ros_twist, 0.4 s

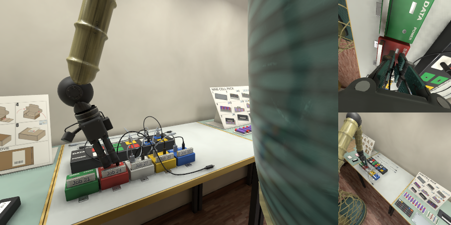R 615 -53 850, -11 -28 -95, 94 -35 -1, 11. Base. Camera 153 178 1096, 65 -74 -20, -75 -66 -2

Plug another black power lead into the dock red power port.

twist: {linear: {x: -0.001, y: -0.001, z: -0.025}, angular: {x: 0.00, y: 0.00, z: 0.00}}
gripper: {position: 0.000}
cmd_vel: {linear: {x: 0.000, y: 0.000}, angular: {z: 0.000}}
